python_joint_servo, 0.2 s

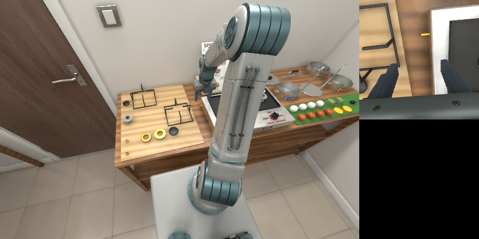R joints 25 28 12 110 -9 43 -7, 518 -128 145, 1 -1 -100, -2 -100 1, 64. Torso joints 546. Base. Head -14 54. Camera -6 132 728, 57 -14 -81, -24 -97 0
arm.servo_j([0.444, 0.482, 0.217, 1.913, -0.154, 0.755, -0.117])
arm.gripper.move(0.064)
torso.move(0.546)
base.move(0.000, 0.000, 0.000)
head.move(-0.237, 0.948)

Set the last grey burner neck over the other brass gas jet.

arm.servo_j([0.331, 0.477, 0.222, 1.939, -0.156, 0.737, 0.003])
